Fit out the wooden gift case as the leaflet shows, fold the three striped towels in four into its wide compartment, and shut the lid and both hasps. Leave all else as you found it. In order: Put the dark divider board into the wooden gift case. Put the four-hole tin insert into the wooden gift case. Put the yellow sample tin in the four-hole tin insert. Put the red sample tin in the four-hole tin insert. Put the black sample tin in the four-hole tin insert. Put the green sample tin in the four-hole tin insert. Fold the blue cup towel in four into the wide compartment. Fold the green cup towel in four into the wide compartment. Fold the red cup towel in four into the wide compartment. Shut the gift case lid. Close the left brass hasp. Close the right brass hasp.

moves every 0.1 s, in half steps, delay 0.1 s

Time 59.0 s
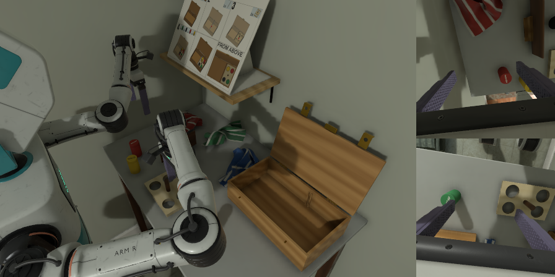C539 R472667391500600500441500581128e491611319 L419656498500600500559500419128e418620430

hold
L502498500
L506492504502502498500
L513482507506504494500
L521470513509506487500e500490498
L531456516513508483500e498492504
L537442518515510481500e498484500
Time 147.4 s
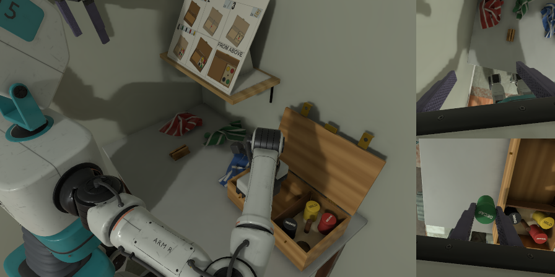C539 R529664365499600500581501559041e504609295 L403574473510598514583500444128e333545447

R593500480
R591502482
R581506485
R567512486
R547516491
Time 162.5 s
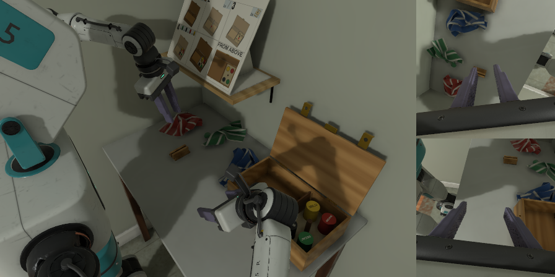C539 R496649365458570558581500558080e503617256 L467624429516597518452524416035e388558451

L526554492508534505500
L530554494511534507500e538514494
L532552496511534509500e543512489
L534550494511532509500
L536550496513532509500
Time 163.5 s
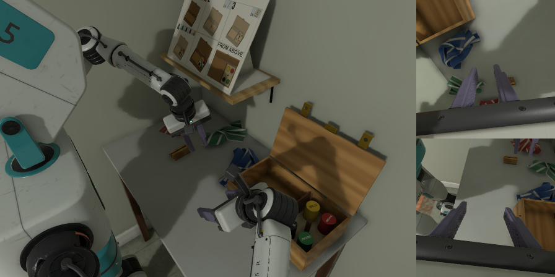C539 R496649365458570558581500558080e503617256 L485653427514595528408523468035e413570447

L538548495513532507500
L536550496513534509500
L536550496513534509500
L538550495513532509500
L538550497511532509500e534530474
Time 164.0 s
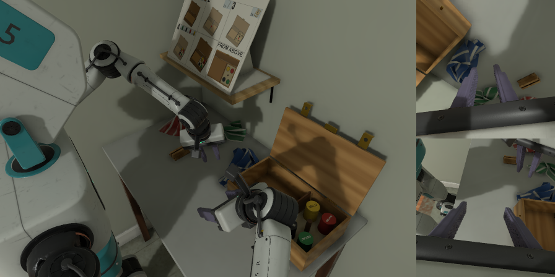C539 R496649365458570558581500558080e503617256 L495667426514593535401515501035e425578441

L538548501511532509500
L537544510511528507500
L535544518508524505500
L536540530504520506500
L536536536502518506500
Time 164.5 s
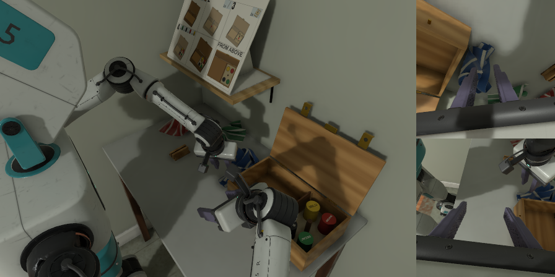C539 R496649365458570558581500558080e503617256 L505680428516591539404505528035e433588435

L530530536502514504500
L526526532502512502500
L520518525502508502500
L511510515502504502500
L506504506
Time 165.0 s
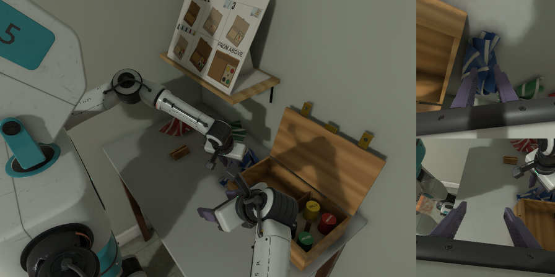C539 R496649365458570558581500558080e503617256 L512687437516591539408500539035e436598435

L502502502
hold
hold
L502502502
L502506504
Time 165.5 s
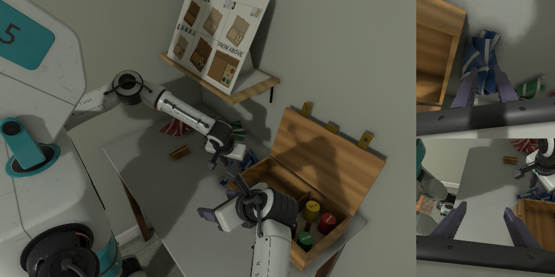C539 R496649365458570558581500558080e503617256 L513688437516591539408500539035e436599435

L502512506
L505516510e502508498
L505522512e504510496
L507524514
L505522514
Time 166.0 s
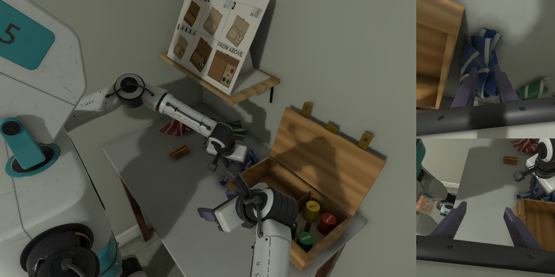C539 R496649365458570558581500558080e503617256 L514692440516591539408500539035e437601434

L505518510
L504512506
L502508504
hold
L500502502
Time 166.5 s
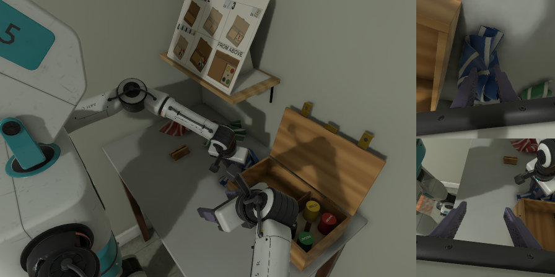C539 R496649365458570558581500558080e503617256 L515696442516591539408500539035e437605434

hold
hold
L500500500500500500466
hold
hold
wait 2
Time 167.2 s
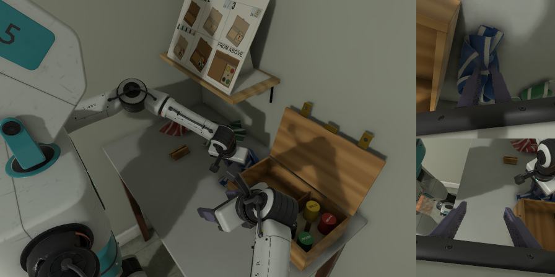C539 R496649365458570558581500558080e503617256 L515696442516591539408500539011e437605434

hold
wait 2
L496496496
L491490493
L487482489
L483478485
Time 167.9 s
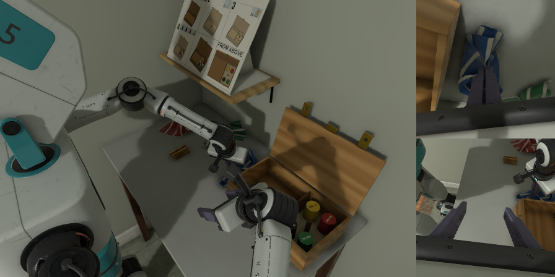C539 R496649365458570558581500558080e503617256 L514695441517591539408500539002e437604434

L479472479
L474468476
L475470480
L479476483e490470503
L487482487
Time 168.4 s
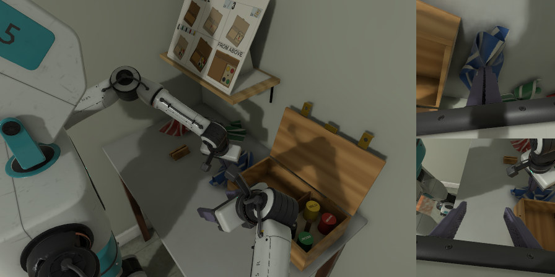C539 R496649365458570558581500558080e503617256 L508687436517590539408500539002e434596437

L491488491
hold
hold
L500500500
L500500498500502500500
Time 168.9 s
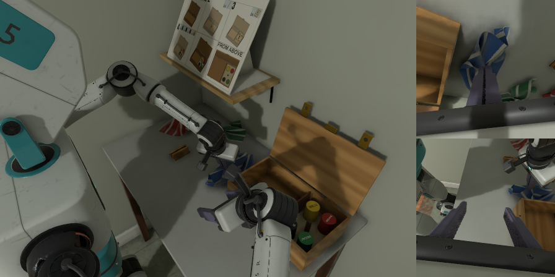C539 R496649365458570558581500558080e503617256 L506685434516591539408500539002e433592437

hold
hold
L494496498498498500500
L486492497494494500500
L476486494490492499500
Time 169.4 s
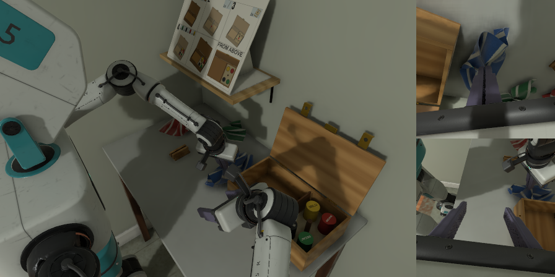C539 R497649365458570558581500558080e503617256 L505684433516591538408500539002e433592437

L465480490488490499500
L457474487484486501500
L451472485482484501500e464472532
L449470485480482499500e460472533
L449470485480482499500
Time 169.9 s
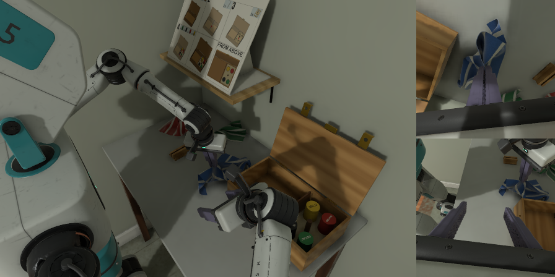C539 R497649365458570558581500558080e503617256 L494678430514595527404506527002e425586445

L455470487482482501500
L459470489482482501500
L465470490482480501500
L470468494484480501500
L472468496484480501500
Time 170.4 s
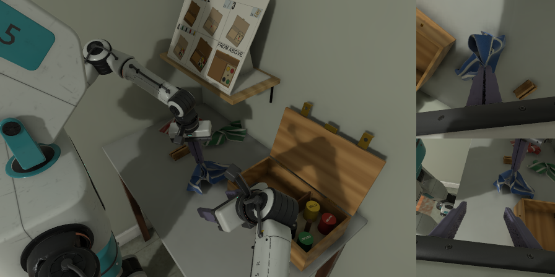C539 R496649365458570558581500558080e503617256 L483669427511599512401510508002e413581454

L472468496484480499500
L474466496486480499500e461484519
L474468498486478501500e465486514
L474468496484478501500e463492516
L474468496484480499500e461496519
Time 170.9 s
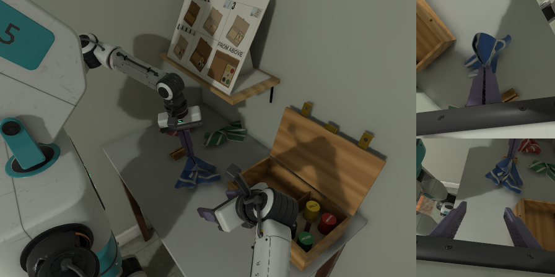C539 R496649365458570558581500558080e503617256 L475660426511599500402511486002e403578459

L474468496484480499500e461494517
L474468496484480501500
L474468496484480501500
L474466496486480499500
L474466496486480499500
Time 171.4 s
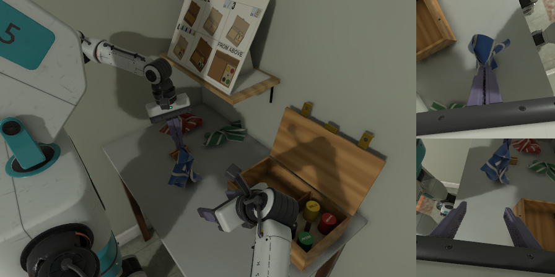C539 R497649365458570558581500558080e503617256 L468651424513598487406508466002e392577464

L476466496484480501500
L476468498484480501500
L476468498484480499500
L478470495486482499500
L482474497490484501500
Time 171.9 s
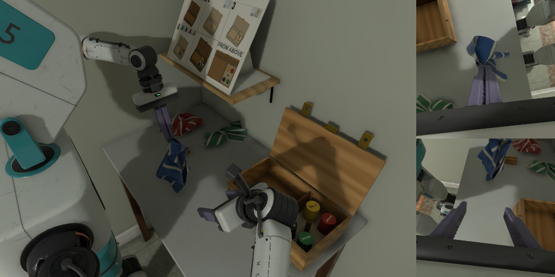C539 R496649365458570558581500558080e503617256 L461641423518595476415503448002e380578467

L488482499492488501500e478494499
L492490499494494500500
L494494500
L498498500
hold
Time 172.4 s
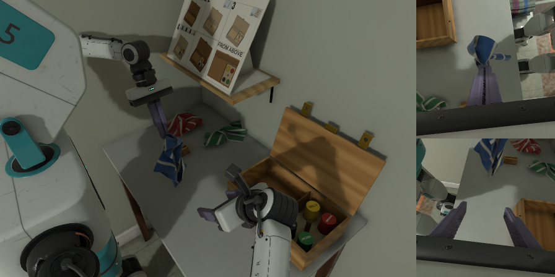C539 R496649365458570558581500558080e503617256 L458638423520594472419500442002e374578468

hold
L500500500500498500500
hold
hold
hold
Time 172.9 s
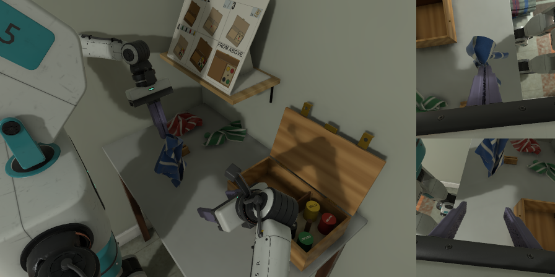C539 R496649365458570558581500558080e503617256 L458638423520594473419500441002e374578468

hold
hold
hold
hold
hold
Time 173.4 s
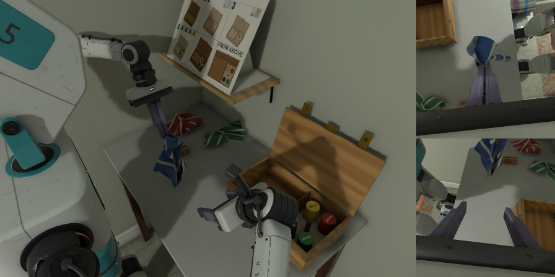C539 R496649365458570558581500558080e503617256 L458638423520594473419500441002e374578468

hold
hold
hold
hold
hold
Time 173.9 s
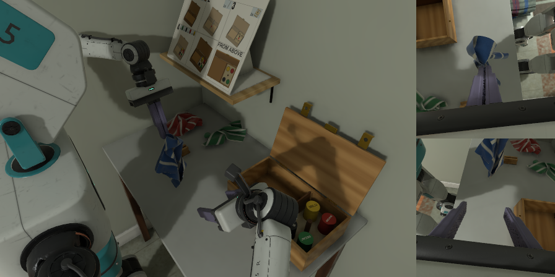C539 R496649365458570558581500558080e503617256 L458638423520594473419500441002e374578468

hold
hold
hold
hold
hold
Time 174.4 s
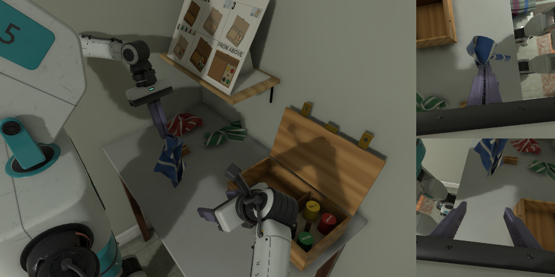C539 R496649365458570558581500558080e503617256 L458638423520594473419500441002e374578468

hold
hold
hold
hold
hold
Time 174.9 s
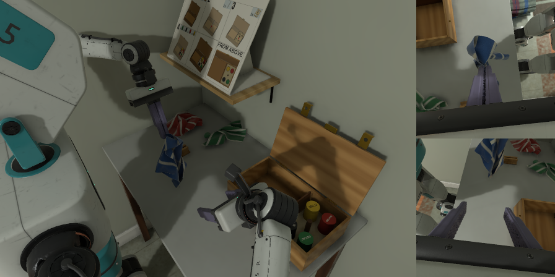C539 R496649365458570558581500558080e503617256 L458638423520594473419500441002e374578468

hold
hold
hold
hold
hold
hold
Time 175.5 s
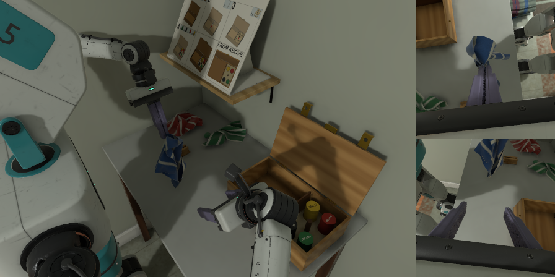C539 R496649365458570558581500558080e503617256 L458638423520594473419500441002e374578468

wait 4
R496502504502500502494 L500500500500504500500
R491504509504500504500 L500500500500506500500
R485506513506500506500 L500500500500512500500
R479508519510500505500 L500500498500516500500
R474512524513500507494 L500500498500520500500
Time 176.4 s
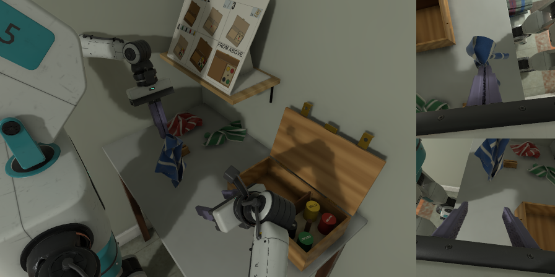C539 R494650368456567560581500558074e503617256 L458638423518594471415500447002e375578468

R470514528515500511500 L502500500500524500500
R466514530517500511494 L502500500500524500500
R468514528515500511500 L500500500500524500500
R468512528515500511494 L498500500500524500500
R468512530515500511500 L500500500500524500500
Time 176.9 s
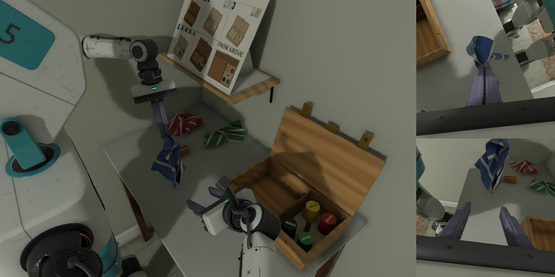C539 R485654375450553568581500559056e502621256 L458638423511594468406500467002e379580468

R468512528515502509494 L500500500500526500500e518500497
R468512528517502511500 L500500498500526500500
R468514528517500511494 L500500500500524500500
R470514528515500509500 L500502500500524500500
R470512528515500509496 L500500500500526500500
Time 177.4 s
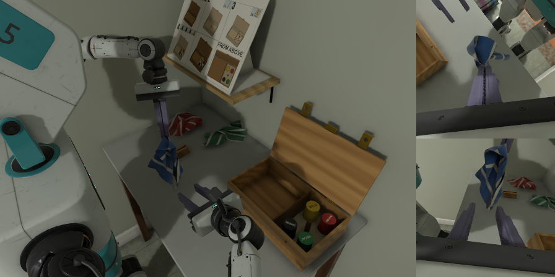C539 R476657383446537575581500558044e502627258 L458638423503594466400500491002e384581468

R470512528515500511500 L500500500500526500500
R470514528515500511500 L500500500500524500500e518500495
R468512528515500511500 L500500500500524500500
R468512526515500511500 L500500502500524500500
R470512526515500509500 L500500502500524500500
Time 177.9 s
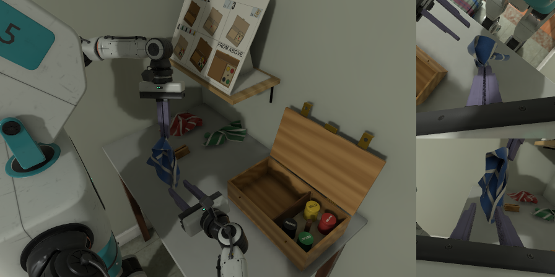C539 R467661391443520579581500559040e502638262 L458638423495594466401500515002e389582467

R474512524513500509500e491538519 L500500500500522500500
R477510520511500507500e491532517 L500500500500518500500
R483506513508500505500e493526511 L500500500500514500500
R491504509506500504500 L500500500500508500500
R496502504 L500500500500504500500
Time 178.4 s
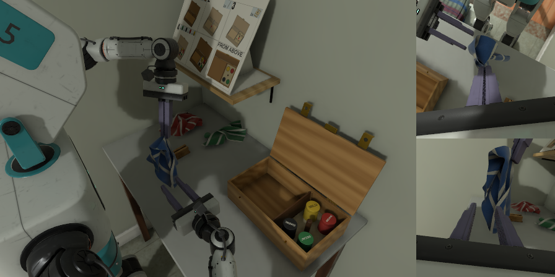C539 R461663396441508581581500559040e499648267 L458638423489594467405500531002e394583466

hold
hold
hold
hold
hold
hold
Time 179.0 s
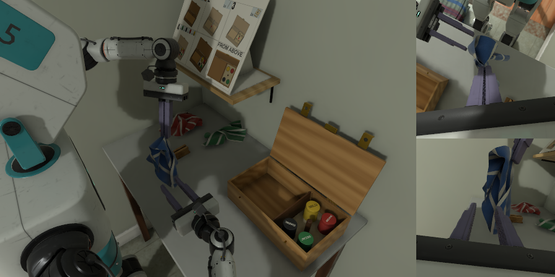C539 R461663397441507581581500559040e499649267 L458638423489594467405500532002e394583466

hold
hold
hold
hold
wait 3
R494500506500500500494
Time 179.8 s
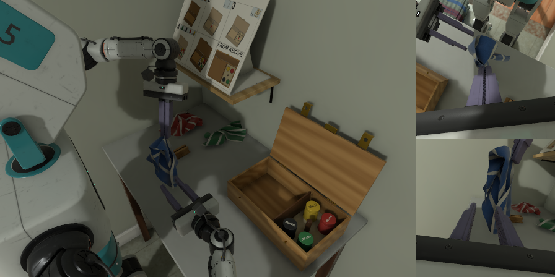C539 R461663396441507581581500559040e499649267 L458638423489594467405500532002e394583466

R491500511
R483500519
R478502528500500500494
R470502534
R470500536500502500494
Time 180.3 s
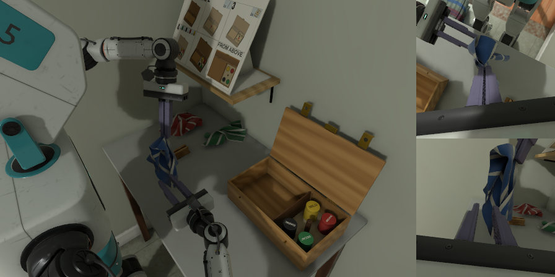C539 R456664402441507581581500559028e500651272 L458638423489594467405500532002e394583466

R472500534
R476500530
R480502527
R483500523
R487500519
